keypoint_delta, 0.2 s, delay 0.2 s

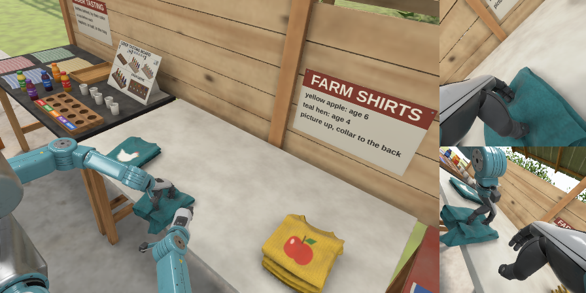R -81 806 630, 7 90 42, 17 -43 89, 44, tips 15 17 124, 21 77 126, 4 76 125. L -179 885 809, 1 100 0, -58 1 -82, 60, tips 15 -7 124, 21 -82 125, 4 -82 125. Base. Camera 906, 3 60 80, 100 -4 0

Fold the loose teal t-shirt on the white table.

R500500500500502496501498504t500500500i500500500m500500500 L500500500492500489508500511t500507501i500490501m500490501 B500500500
